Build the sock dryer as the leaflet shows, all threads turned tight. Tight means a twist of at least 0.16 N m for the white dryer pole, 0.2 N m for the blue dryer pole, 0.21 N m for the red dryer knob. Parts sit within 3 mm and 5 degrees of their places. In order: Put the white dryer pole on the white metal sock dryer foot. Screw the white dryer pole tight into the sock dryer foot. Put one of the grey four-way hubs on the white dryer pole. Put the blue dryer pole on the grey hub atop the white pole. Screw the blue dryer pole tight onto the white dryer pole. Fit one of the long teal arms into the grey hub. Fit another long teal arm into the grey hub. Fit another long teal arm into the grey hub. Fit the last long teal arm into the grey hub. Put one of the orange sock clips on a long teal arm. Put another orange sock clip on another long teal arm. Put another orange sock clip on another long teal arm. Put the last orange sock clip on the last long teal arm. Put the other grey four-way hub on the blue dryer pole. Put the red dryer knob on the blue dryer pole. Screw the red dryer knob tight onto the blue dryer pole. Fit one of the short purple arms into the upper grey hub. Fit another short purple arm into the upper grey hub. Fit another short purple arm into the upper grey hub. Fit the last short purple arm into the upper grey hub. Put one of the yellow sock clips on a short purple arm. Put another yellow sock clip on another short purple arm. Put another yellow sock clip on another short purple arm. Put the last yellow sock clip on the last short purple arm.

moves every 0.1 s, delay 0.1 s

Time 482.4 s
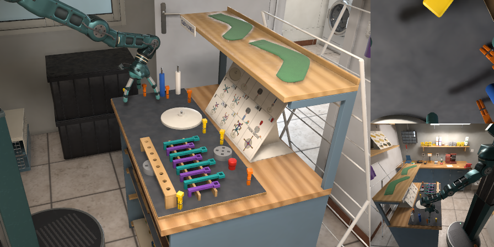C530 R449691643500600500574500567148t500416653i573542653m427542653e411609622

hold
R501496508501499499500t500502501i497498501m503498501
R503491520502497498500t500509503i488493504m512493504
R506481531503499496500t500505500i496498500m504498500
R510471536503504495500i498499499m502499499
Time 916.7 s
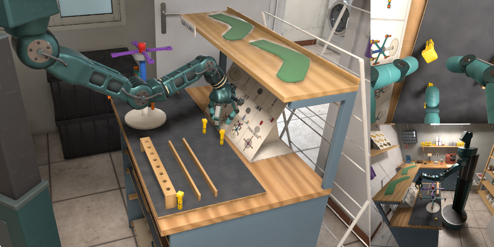C530 R535680560499600500401499484040t500472652i524514652m476514652e461633525

hold
hold
hold
hold
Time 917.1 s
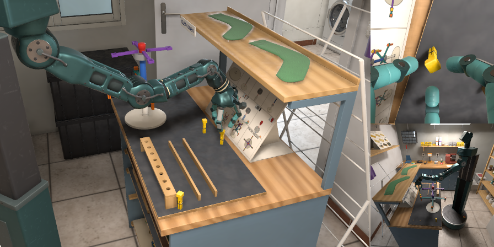C530 R537682560500600500401500484040t500472652i524514652m476514652e462632524

hold
R500507500t500503500i497498500m503498500
R499513500t500503499i496498499m504498499
R499513499500501500500t500501500i499499500m501499500
R500509500t500501500i498499500m502499500
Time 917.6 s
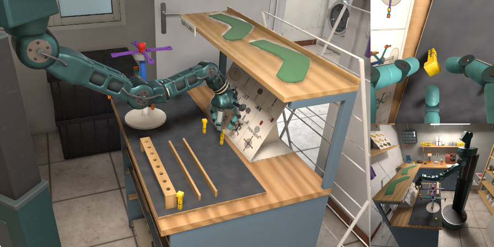C530 R537686559500600500401500484034t500474652i522513652m478513652e462632524

R500506500t500504499i494497498m505497498
R500504500t500500501i499500500m501500500
R500502500t500503499i496498498m504498498
Rt500499501i503502501m498501501
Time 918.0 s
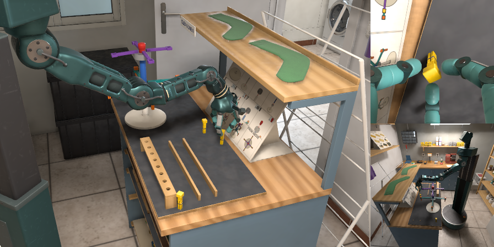C530 R537688559500600500401500485029t500476652i519511651m481511651e462633524

hold
Rt500501501i501500502m499500502
Rt500505500i497498501m503499501
hold
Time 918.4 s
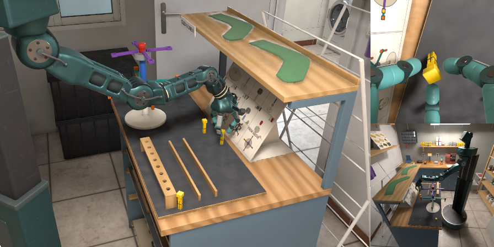C530 R537688559500600500401500485031t500476653i521512653m480512652e462633524

Rt500505500i495497500m505497500
Rt500505500i495497500m505497500
Rt500505500i495497500m505497500
Rt500500499i495497500m500500499
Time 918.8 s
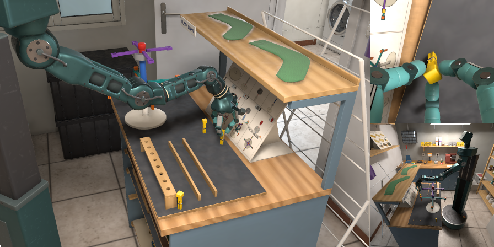C530 R537688559500600500401500485019t500482653i515509653m484509653e462633524

Rt500503499i497498499m504498498
Rt500506497i494496496m508495496
hold
hold
